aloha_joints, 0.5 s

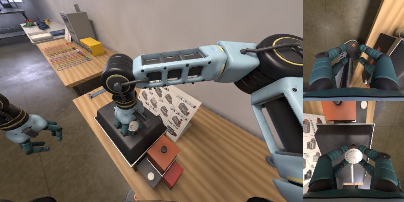R joints 112 6 -92 103 -69 85 140, 327 70 316, 1 0 -100, -71 70 -1, 21, tips 19 -18 131, 19 19 130, -19 19 130, -19 -19 130. L joints 112 109 -100 136 -87 102 -2, 291 390 266, 0 0 -100, 86 -51 0, 27, tips 18 22 131, 19 -22 131, -19 -22 131, -19 22 131. Torso joints 720. Base. Head 0 47. Camera 132 2 660, 68 0 -73, 0 -100 0
[1.953, 1.895, -1.747, 2.377, -1.518, 1.787, -0.039, 0.24, 0.018, 0.022, 0.131, 0.019, -0.022, 0.131, -0.019, -0.022, 0.131, -0.019, 0.022, 0.131, 1.957, 0.110, -1.612, 1.803, -1.209, 1.483, 2.449, 0.19, 0.019, -0.018, 0.131, 0.019, 0.019, 0.130, -0.019, 0.019, 0.130, -0.019, -0.019, 0.130, 0.720, 0.000, 0.000, 0.000, 0.001, 0.820]

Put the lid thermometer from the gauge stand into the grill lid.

[1.953, 1.895, -1.747, 2.376, -1.518, 1.787, -0.039, 0.25, 0.018, 0.022, 0.131, 0.019, -0.022, 0.131, -0.019, -0.022, 0.131, -0.019, 0.022, 0.131, 1.939, 0.107, -1.635, 1.813, -1.233, 1.459, 2.456, 0.05, 0.018, -0.005, 0.126, 0.021, 0.000, 0.123, -0.017, 0.000, 0.122, -0.017, 0.000, 0.124, 0.720, 0.000, 0.000, 0.000, 0.001, 0.820]
